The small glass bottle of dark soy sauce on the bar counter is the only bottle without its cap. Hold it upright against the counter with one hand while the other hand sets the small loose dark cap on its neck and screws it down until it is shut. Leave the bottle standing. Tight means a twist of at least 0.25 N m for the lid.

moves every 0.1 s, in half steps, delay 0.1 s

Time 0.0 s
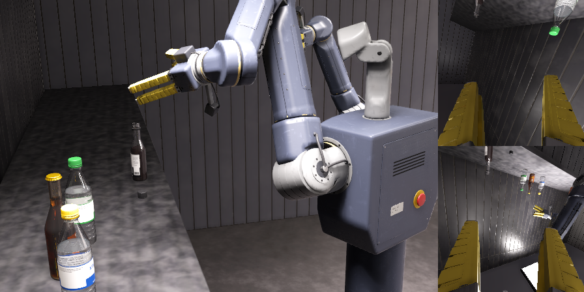C517 R540554698424515436564502424110e618625726 L460552548425519563448541425110e529509587

hold
E490507
E465523
E434543
E411558
E407560
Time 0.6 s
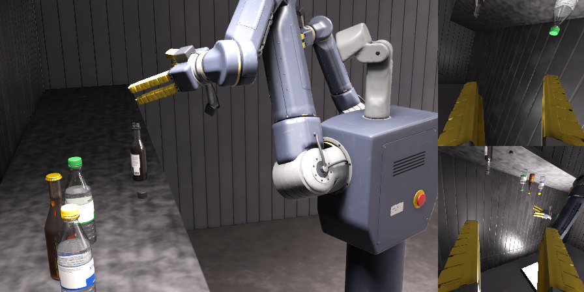C517 R540554698424515436564502424110e618625726 L460552548425519563448541425110e529509587

E425548
hold
hold
hold
hold
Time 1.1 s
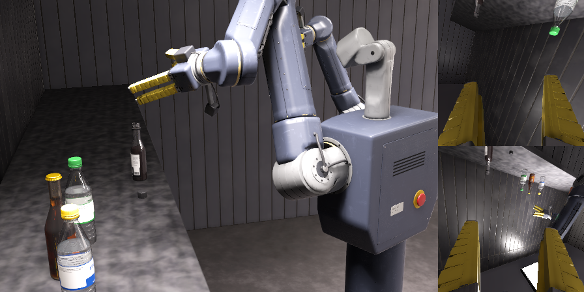C517 R540554698424515436564502424110e618625726 L460552548425519563448541425110e529509587

hold
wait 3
L497506503500502497500
L494514509498502493500e500500500
L489526517498504487500e503500503
L488534524498506482500e503500503
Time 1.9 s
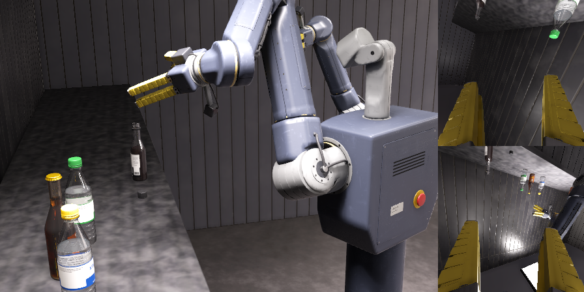C517 R540554698424515436564502424110e618625726 L459554549426522564449543426110e529509587

L485546530497508477500e501500501
L482554536495508473500e503500503
L481562540492508470500e504502504
L479568544490506468500e503502506
L480574547490504465500e504502507
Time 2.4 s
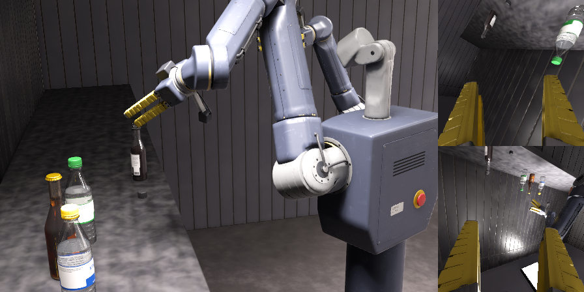C517 R540554698424515436564502424110e618625726 L453570560440543567455552427110e529509588

L482576550487502465500e506502506
L482578553485502466500e507502507
L482578553483498469500e507502510
L482576555481496471500e509504511
L485570555480494475500e511504511
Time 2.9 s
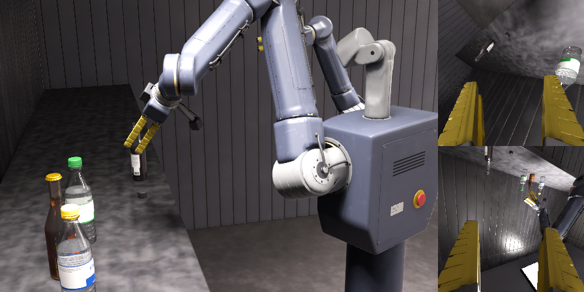C517 R540554698424515436564502424110e618625726 L449589572456565561470553421110e530510589

L485564555480492478500e513504510
L485560555481488482500e513502510
L488554555481488488500e513502510
L491546555484488493500e514502508
L492538554487488496500e513502507
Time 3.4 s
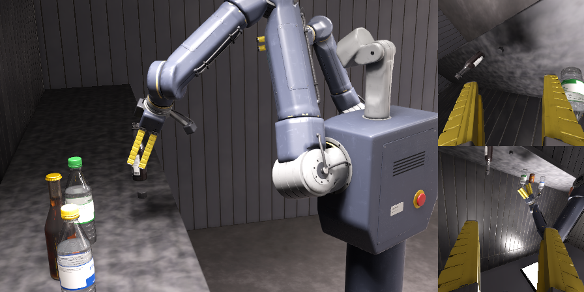C517 R540554698424515436564502424110e618625726 L445605587464581545485543411110e532510591

L495534551489488497500e510502507
L496528547491490497500e509502506
L498520540494492500500e507502504
L498516534496492501500e507500501
L500512528496494501500e507500501
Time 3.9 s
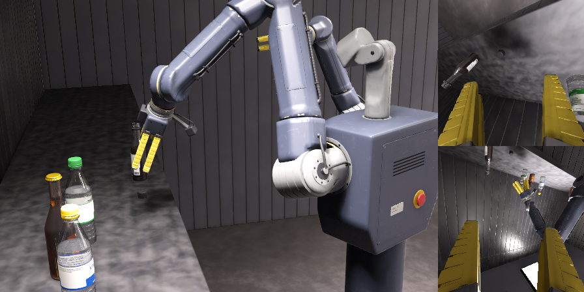C517 R540554698424515436564502424110e618625726 L444613600461585534495535407110e535511593

L500508520497496500500e506500500
L500504511e503500500
Le501498499
hold
hold
R497504497504500501500 L500500500501496499500
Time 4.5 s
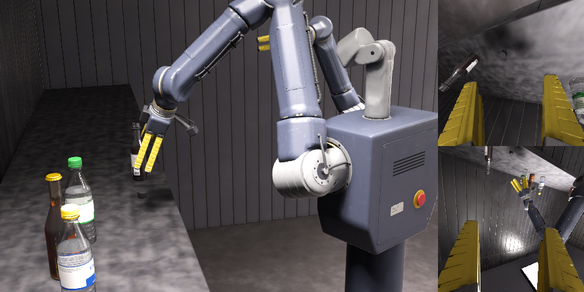C517 R540554698424515436564502424110e618625726 L444614603460586532497534406110e536511593

R491508494507500504497 L499502501503492497494
R483514489514502508500 L499504504504488496500
R476520485521502510494 L499506507507482493487
R469526481527502512500 L499508507508476489500e496504510
R463532478531502514496 L499508510510472487492e492500500
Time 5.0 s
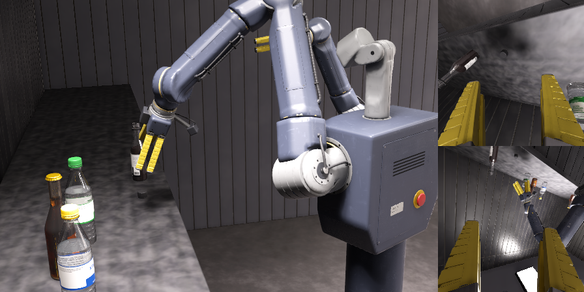C517 R536558695423518439563515424104e617626726 L444615604461586531509538408097e535513597

R459534474536502515500 L497508509513470487500e493504507
R460536475536502515496 L499510510513468487493e495506511
R461536477534502514500 L497510511511468486500e492504506
R460534475536500512496 L497510511511468486492e492502500
R460534475538500512500 L499510510511468486500e492502503
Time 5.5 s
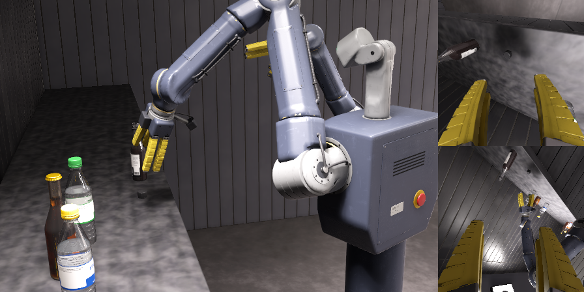C517 R525567689419525447558546433095e614627725 L443617607463588530539544419083e533514598

R459534477538500512496 L499510510510468487492e495508511
R459534477537500511500 L497510511510468487500e495508511
R459534477536498509496 L497510511510468487492e493504507
R461534477537498511500 L499510510510468487500e490502502
R460536478537498511496 L499510510511466489492e492504503
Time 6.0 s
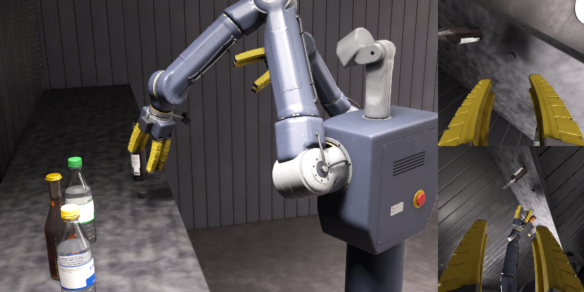C517 R515575683417533456553570452087e611627725 L443620610465590527564544437065e532515600

R460536478537496508500 L497510509511466489500e495510514
R459534477537496508497 L497510509510468487493e493510516
R460534478538496506500 L497510511510468487500e492506509
R459534477538496506500 L499510510510466487500e489504503
R460534478537494505500 L497510509510466487500e490502502
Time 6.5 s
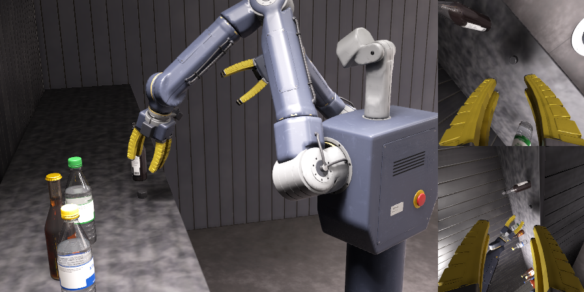C517 R503585676415540466547587484081e606624723 L442623612468591525586540467053e530517603

R459536479537494505500 L497510509508466489500e490504502
R459536479538494504500 L499512510508468489500e492504506
R460534478538494504500 L499512510510466490500e495510514
R459534479537494502500 L497510509508466489500e493510516
R459534479537492502500 L497510509508466489500e492508509
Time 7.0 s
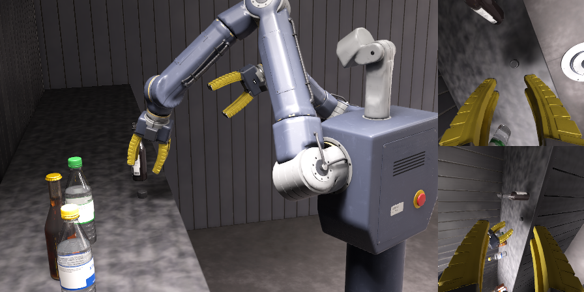C517 R493594671415546476544589514081e601620722 L442626615470592523594532495053e528518604

R459534479538492501500 L497512509508466489500e489506506
R459536482538492501500 L497512509508466489500e489504503
R459534482537492499500 L497510509508466489500e489504503
R459534482537490499500 L497512509508466489500e490506507
R457534481538490498500 L497512509507466490500e495512514
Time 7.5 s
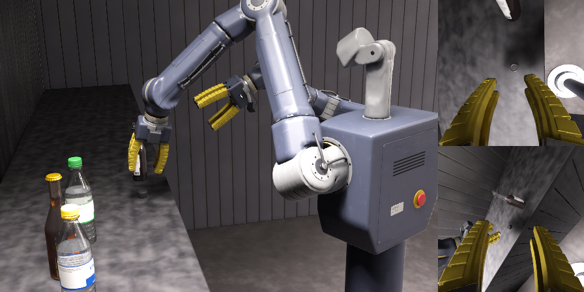C517 R482603666416552486541579547081e593614719 L441628617472594521594521527053e525520606

R457536484537490497500 L499512507507466490500e495512514
R456534485537490497500 L499512507508466491500e492508509
R456536485537490497500 L497512506508466491500e490506504
R457534487535490495500 L497512509507466490500e487506504
R457536487537488494500 L497512509507466490500e489506506
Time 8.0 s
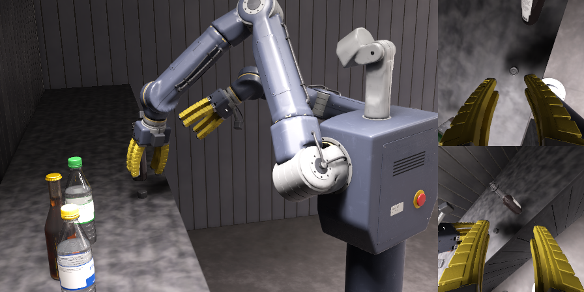C517 R470612662418557497536557574081e583606715 L440632619474595519582511557053e523523609

R456534488537488494500 L497512506507466490500e493512513
R456536488535488492500 L499512504507466490500e493512513
R456534494535488492500 L497514506506466491500e490508507
R457534495534488491500 L497514506506466491500e487506504
R459530496531488491500 L497510503506470491500e492510509
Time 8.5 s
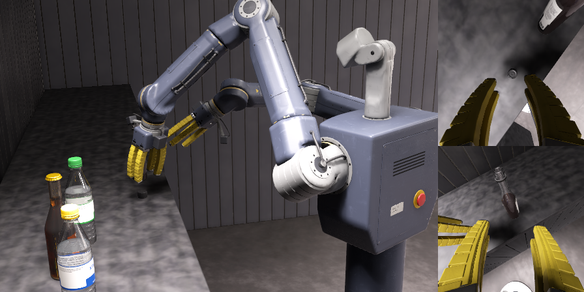C517 R457623659422562509529523593081e570598705 L440635621477596517558499582053e520525612

R465526499527490493500 L497508503504474493500e497512514
R472520500523492494500 L499508501503480494500e497510511
R479516502517494494500 L499508501501484496500e496504504
R484510502510496496500 L500504500501488499500
R490506502507498498500 L500502500501494499500
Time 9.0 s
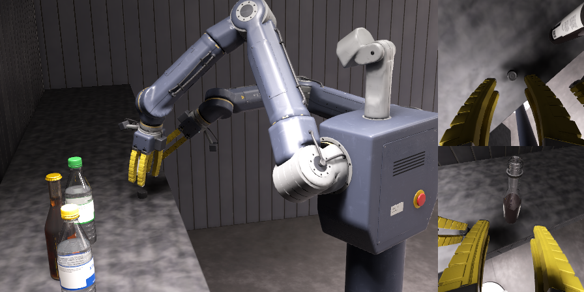C517 R449629658425564516522502598081e564594699 L439638621479597515540494592053e520528614

hold
hold
hold
hold
R493506502500500500496 L499506501499498499497
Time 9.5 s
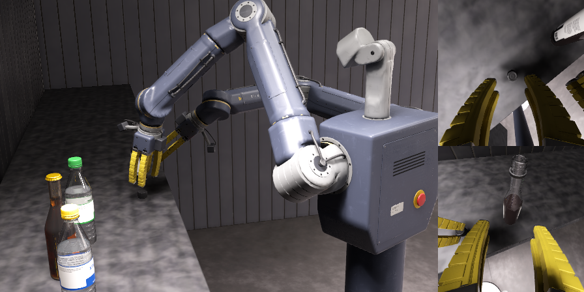C517 R449629659425564517521500598081e563594699 L439638621479597516538493592053e519528614

R485512504500500500493 L497512503497498494496
R470524508 L493520504491500489500
R458532509500500500490 L489528503487500485500
R451534511 L490534504486500483497
R449530509500500500497 L492534506487500482495
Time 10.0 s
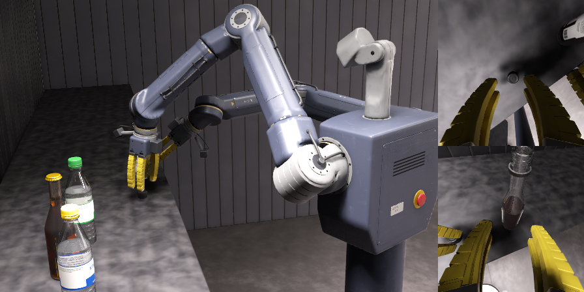C517 R440635661425565516521500598072e558599695 L437644622490599507537497593048e514535620

R453524508 L494530503488500483500
R459520508499500501496e478502476 L496526501491500486497e469524509
R468512508 L499522501494500492500
R475506506501500501496 L500518500
R482506505 L500512500
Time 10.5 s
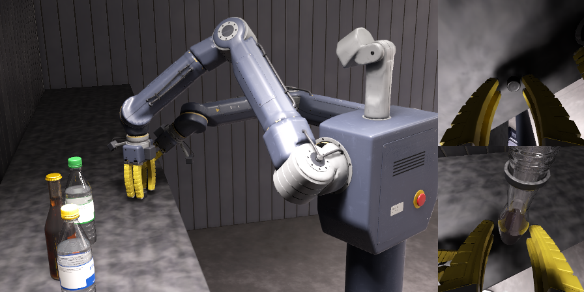C517 R431640662425564516521500598064e553601690 L436650623500600500537500593044e508541623

R489504503 L500508500
hold
L500502500500500500497
R500500500500500500460 L500500500500500500460
R500500500500500500460 L500500500500500500460
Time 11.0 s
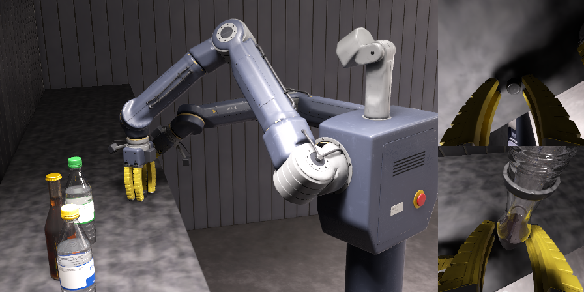C517 R429641663425564516521500598057e552602688 L436651623500600500537500593043e507542624

R500500500500500500460 L500500500500500500460
R500500500500500500460 L500500500500500500465
R499500501500500500490
R499500501500500500490
R500500500500500500490
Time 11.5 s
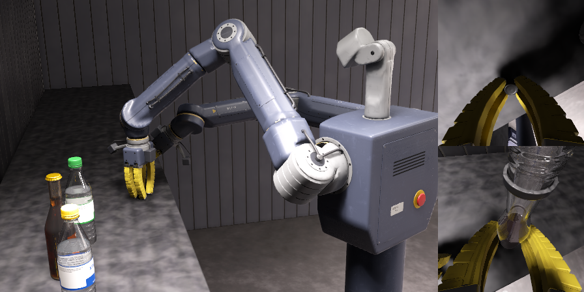C517 R428640663425564516521500598041e552602688 L436651623500600500537500593013e507542624

R500500500500500500490
hold
hold
hold
hold
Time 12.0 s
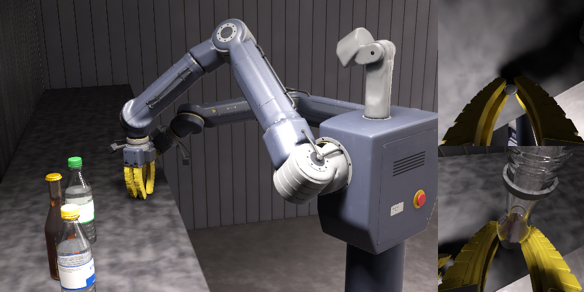C517 R429640663425564516521500598041e552602688 L436651623500600500537500593013e507542624

L499488501
L499470501
L499444504504500499500e511468477
L497424511510500498500e509454462
L493406518514500497500e509450456
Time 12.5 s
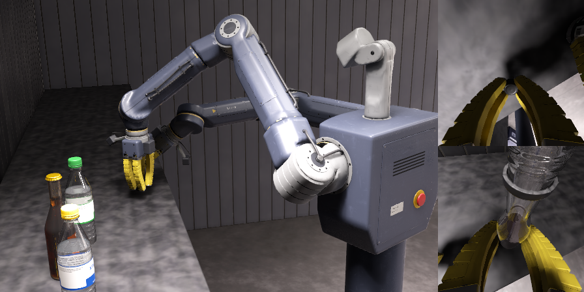C517 R428640663425564516521500598041e552602688 L436641624500600504537497593013e509536620

L491398527515500496500
L489398534515500496500e512474479
L487400543515500496500
L485406553515502496500
L483410558515500496500e496498496
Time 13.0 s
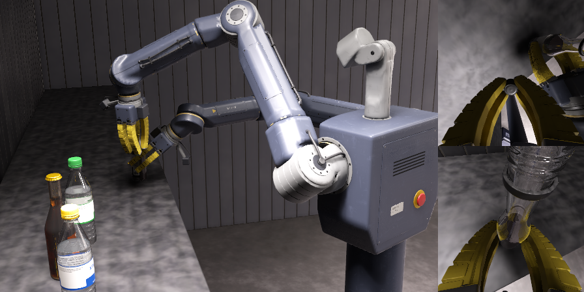C517 R429640663425564516521500598041e552602688 L433616632503599516537484592013e512530614

L480420567515500496500
L479430577516500498500e483514509
L481448577516500498500e482524519
L486468575513500498500e479526519
L488490567511500497500e479524516
